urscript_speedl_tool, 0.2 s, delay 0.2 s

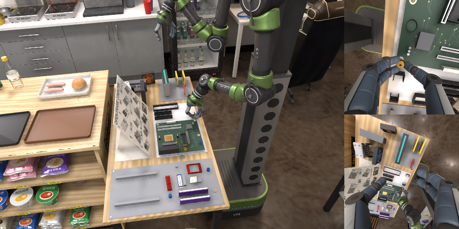R -65 662 1460, 0 100 0, 86 0 51, 65, tips 0 -42 145, 12 40 146, -12 40 146. L 88 1017 1155, 0 100 0, -98 0 -21, 6, tips 0 12 145, 12 -12 146, -12 -10 146. Base. Camera 1068, -3 65 76, 100 4 0

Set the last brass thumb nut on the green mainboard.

speedl(in_tool([0.000, 0.000, 0.000, 0.00, 0.00, 0.00]), a=5) # right
rq_move(123) # right
set_thumb([0.000, 0.000, 0.000]) # right
set_index([0.000, 0.000, 0.000]) # right
set_middle([0.000, 0.000, 0.000]) # right
speedl(in_tool([0.002, 0.001, -0.001, 0.01, -0.01, 0.02]), a=5) # left
rq_move(255) # left
set_thumb([0.000, 0.000, 0.000]) # left
set_index([0.000, 0.000, 0.000]) # left
set_middle([0.000, 0.000, 0.000]) # left
set_base([0.000, 0.000, 0.00])
